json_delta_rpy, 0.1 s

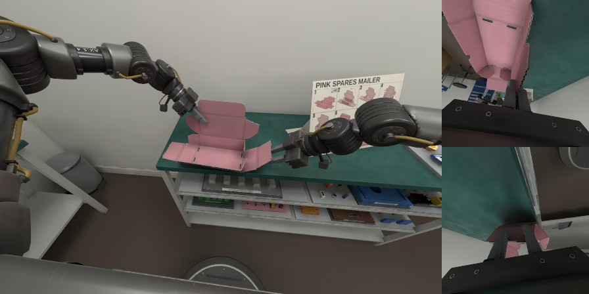R 500 -140 77, 29 58 -76, -96 20 -21, 33. L 606 126 143, -5 -65 -76, 100 -7 0, 2. Base. Head 6 46. Camera 130 7 484, 70 8 -71, 11 -99 0

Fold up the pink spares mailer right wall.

{"right": {"position": {"x": -4.8, "y": 11.2, "z": 5.7}, "rotation": {"roll": -2.3, "pitch": -1.4, "yaw": -0.8}, "grip": 0.47}, "left": {"position": {"x": 0.0, "y": -0.1, "z": 0.1}, "rotation": {"roll": 0.5, "pitch": -0.3, "yaw": -0.1}, "grip": 0.00}}
